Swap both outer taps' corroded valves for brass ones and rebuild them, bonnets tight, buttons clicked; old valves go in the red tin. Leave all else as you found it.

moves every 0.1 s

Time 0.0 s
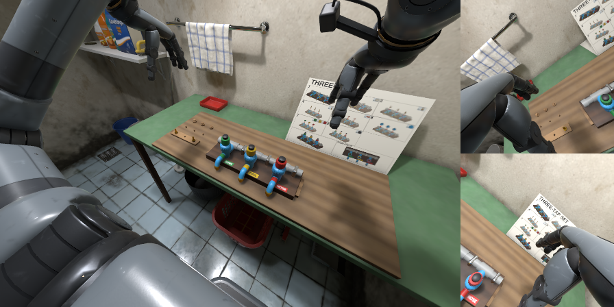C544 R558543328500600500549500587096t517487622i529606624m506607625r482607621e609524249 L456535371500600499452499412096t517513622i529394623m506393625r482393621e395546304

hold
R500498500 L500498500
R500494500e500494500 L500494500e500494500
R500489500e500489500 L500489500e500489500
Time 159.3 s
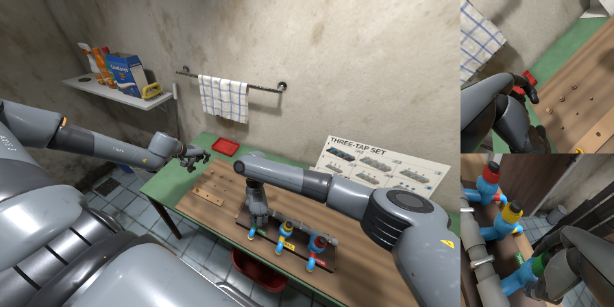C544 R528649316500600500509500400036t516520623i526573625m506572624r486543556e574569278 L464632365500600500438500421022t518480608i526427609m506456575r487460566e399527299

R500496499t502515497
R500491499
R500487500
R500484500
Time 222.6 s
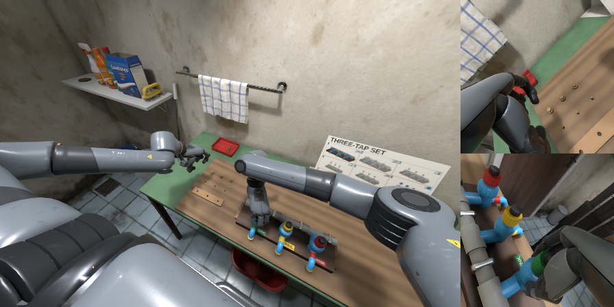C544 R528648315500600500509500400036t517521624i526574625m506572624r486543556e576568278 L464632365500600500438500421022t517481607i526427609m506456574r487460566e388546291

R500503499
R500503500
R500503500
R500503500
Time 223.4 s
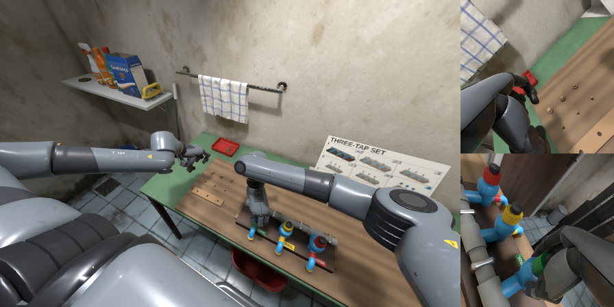C544 R528649315500600500509500400036t517521624i526573625m506572624r486543556e575569278 L464632365500600500438500421022t517481607i526427609m506456574r487460566e388546291

hold
hold
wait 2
R500498500
R500497499
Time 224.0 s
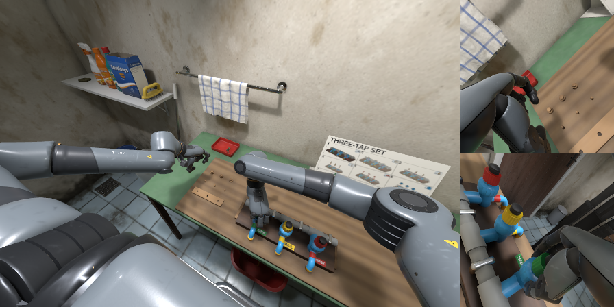C544 R528648315500600500509500400036t517521624i526573625m506572624r486543556e575569278 L464632365500600500438500421022t517481607i526427609m506456574r487460566e388546291

R500496499
R501497500
R501499501
R501502500
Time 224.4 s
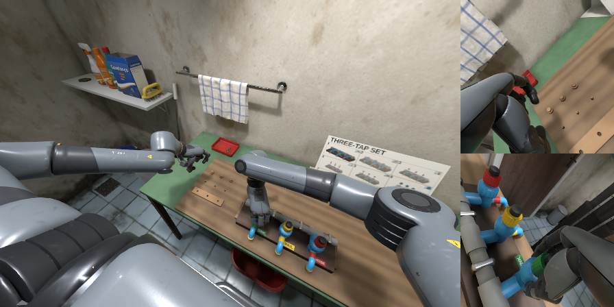C544 R529648316500600500509500400036t517521624i526573625m506572624r486543556e576568278 L464632365500600500438500421022t517481607i526427609m506456574r487460566e388546291

R500503500
R500503500
R500503500
R500503500
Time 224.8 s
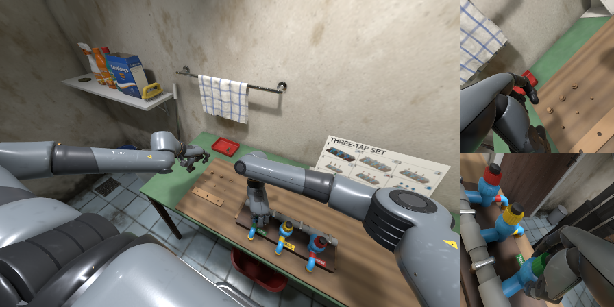C544 R529649316500600500509500400036t517521624i526573625m506572624r486543556e575569278 L464632365500600500438500421022t517481607i526427609m506456574r487460566e388546291

R500500500
hold
R501500500
hold
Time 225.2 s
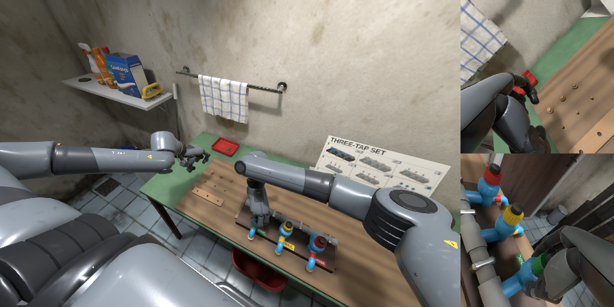C544 R529649315500600500509500400036t517521624i526573625m506572624r486543556e575569278 L464632365500600500438500421022t517481607i526427609m506456574r487460566e388546291

hold
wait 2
R500499500
R500497499
R500496499
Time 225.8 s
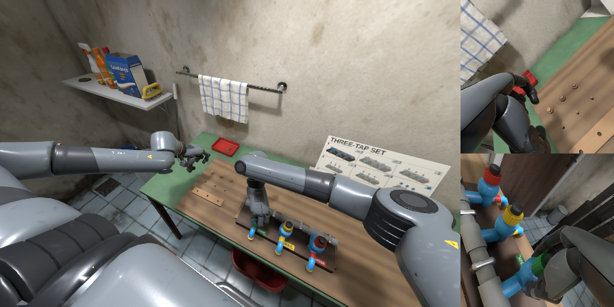C544 R529648315500600500509500400036t517521624i526573625m506572624r486543556e576569278 L464632365500600500438500421022t517481607i526427609m506456574r487460566e388546291

R500496500
R499498501
R498500501
R498502500
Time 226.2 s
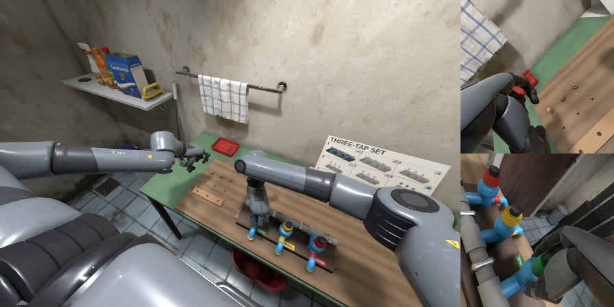C544 R528648316500600500509500400036t517521624i526573625m506572624r486543556e575569278 L464632365500600500438500421022t517481607i526427609m506456574r487460566e388546291

R500503500
R500503500
R500503500
R500503500
